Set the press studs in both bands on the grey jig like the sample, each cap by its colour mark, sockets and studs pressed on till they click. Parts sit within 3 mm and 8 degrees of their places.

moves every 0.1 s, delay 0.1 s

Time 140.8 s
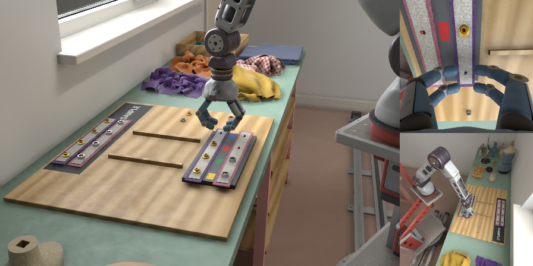C524 R517631564500600499404500528025t519480631i518521631m482520631r482480631e555485538

R513500549
R513500549
R512500548
R512500546
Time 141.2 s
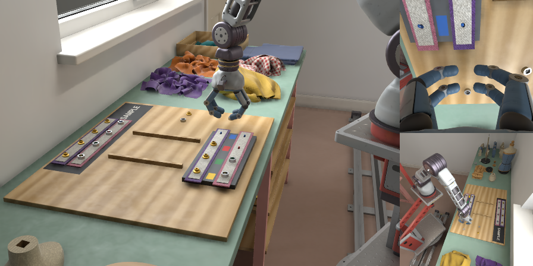C524 R522631586500600499404500528025t519480631i518521631m482520631r482480631e560489550

R511502541
R509506533
R506509522
R503510511
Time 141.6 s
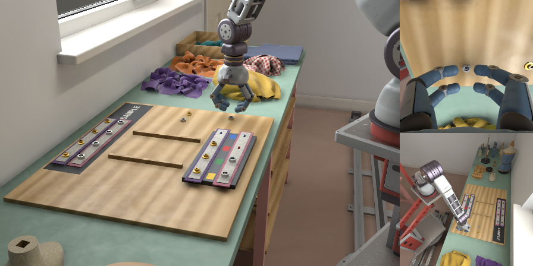C524 R525633598500600499404500527025t519480631i518521631m482520631r482480631e563493559

R500508503
hold
R500501500
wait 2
R500506500
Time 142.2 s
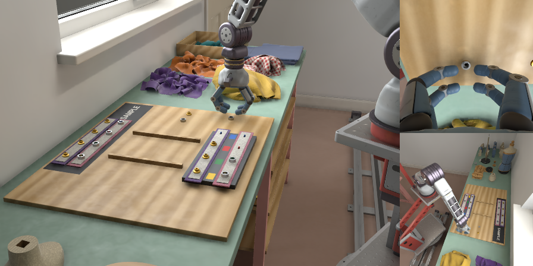C524 R525635599500600500404500528025t519480631i518521631m482520631r482480631e562495560

R500511500
R500512500
R500509500t500503500i500498500m500498500r500502500
R500506500t500506500i500495500m500495500r500505500
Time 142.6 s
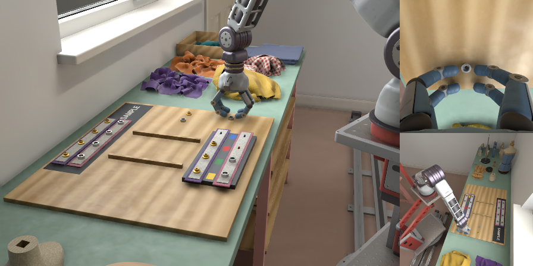C524 R526640599500600500404500528025t519480631i518521631m482520631r482480631e561498562

R500503500i500495500m500495500r500505500
Rt500504500i500495500m500495500r500505500
Rt500500499i500497499m500497499r500503499
Rt500501498i500494497m500495497r500504497
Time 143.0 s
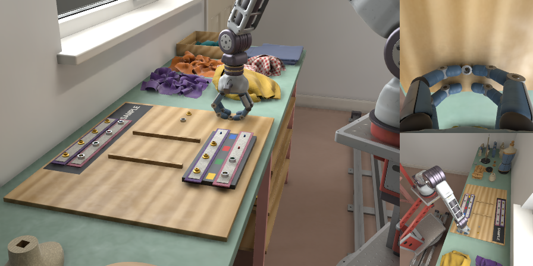C524 R525640599500600500404500528016t519485631i518517631m482514631r482485631e561498562

Rt500503497i500492496m500493496r500507496
hold
Rt500506498i500493497m500495498r500505498
Ri500492497r500503499
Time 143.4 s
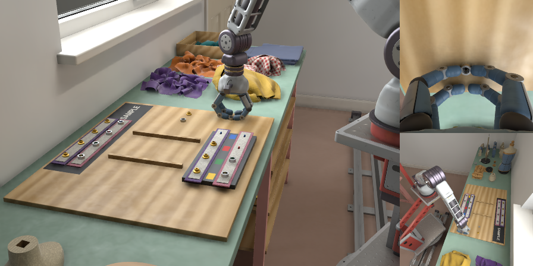C524 R526641599500600500404500528014t519485630i518514630m482508627r482491627e561498562

R500496500t500506498
R500492500t500505498m500499500
R500489500t500504499i500494498m500501501r500500501
R500487498t500503499i500495499m500502502r500498502
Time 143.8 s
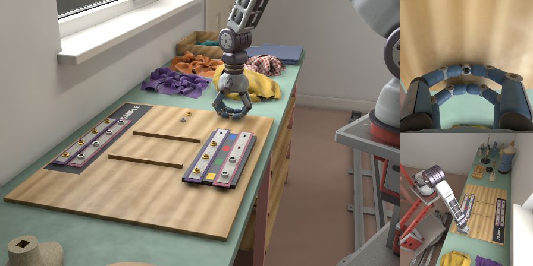C524 R526638599500600500404500528013t519486630i518514630m482507627r482493627e562496561

R500483492t500502499i500496499m500503502r500497502
R501482483i500497499
R501487470m500503501r500497501
R501495459t500501499i500497499r500498501
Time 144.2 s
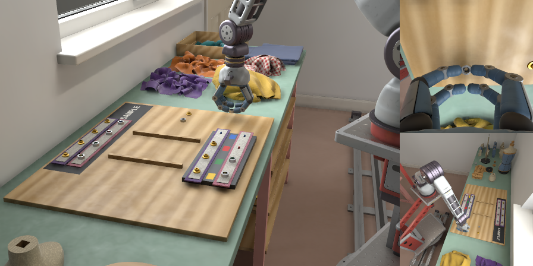C524 R526631591500600500404500528014t519486631i518515631m482510629r482490629e563489555

R501499454i500498499m500502501
R501499453t500501500r500499501
R501500453
R501500453
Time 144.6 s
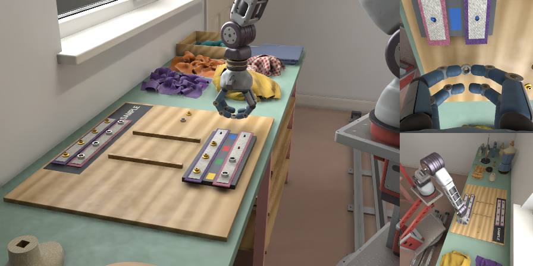C524 R526631573500600500404500528015t519485631i518515631m482512630r482489630e561484544

R502500453r500499500
R502500454
R501500456
R501500458
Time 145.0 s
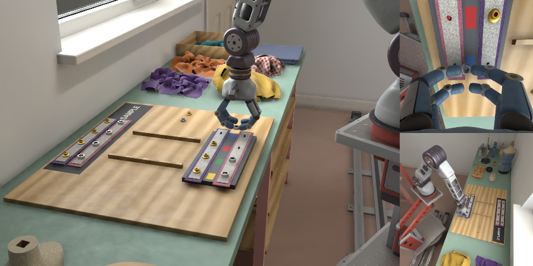C524 R527631553500600500404500528015t519485631i518515631m482512630r482488630e558480533

R502501464
R501502472t500502499
R500504483r500501500
R500505491i500497499
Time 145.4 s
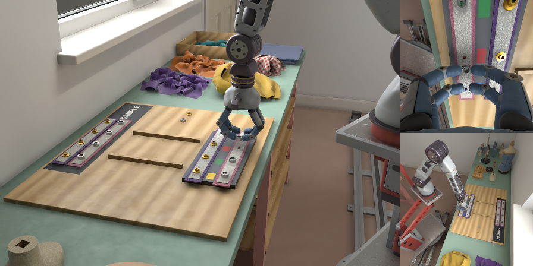C524 R527631539500600500404500528015t519485631i518515631m482512630r482488630e555479526

hold
R500501499
hold
hold
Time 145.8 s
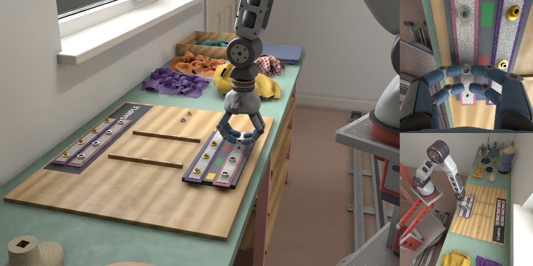C524 R527633537500600500404500528014t519485631i518515631m482512630r482488630e554480526

R500503500r500499500
R500506500i500498499
R500506500
R500505500t500501499
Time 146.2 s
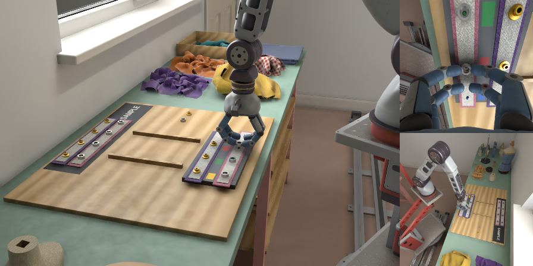C524 R527634537500600500404500528014t519485631i518515631m482512630r482488630e553481527

R500503500t500501500i500499500
R500502500t500499500i500501500
Rm500501500
R500501500t500499500i500501500m500502500r500499500
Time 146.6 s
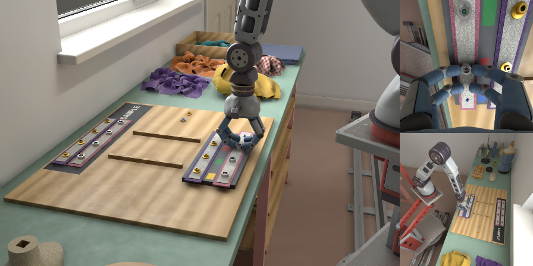C524 R527636537500600500404500528017t519484631i518516632m482512630r482488630e552482527

Rt500499500i500501500r500498500
Rt500497500i500503500m500504500r500496500
Rt500495499i500505499m500507500r500493500
R500498500t500496499i500503499
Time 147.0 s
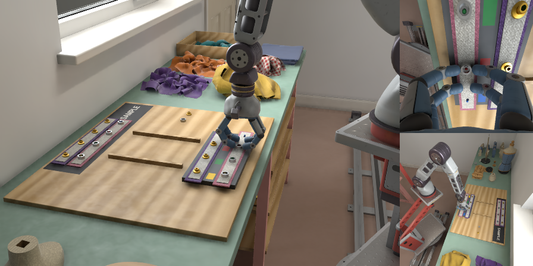C524 R527636537500600500404500528024t519480631i518520631m482517630r482483630e552482527

R500495500m500504501
R499493501m500502501r500498501
R497491504
R493491510t500501500
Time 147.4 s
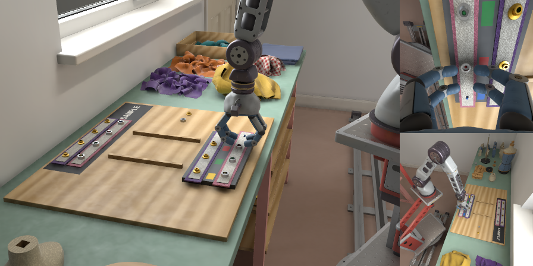C524 R526632538500600500404500528026t519479630i518520631m482520631r482480631e554480526

R487494519
R481498528
R475500535
R472500540
